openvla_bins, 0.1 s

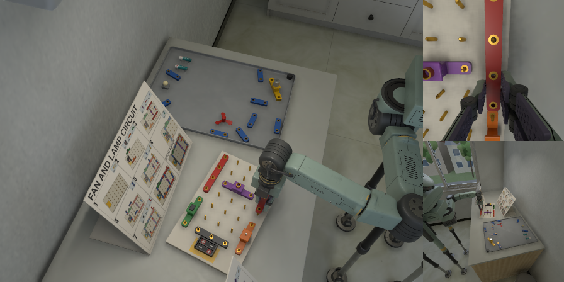R 157 179 1302, -3 57 82, 89 39 -25, 19. Base. Camera 1227, 3 -58 -82

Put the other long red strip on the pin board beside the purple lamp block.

128 129 129 127 128 128 24 128 128 128
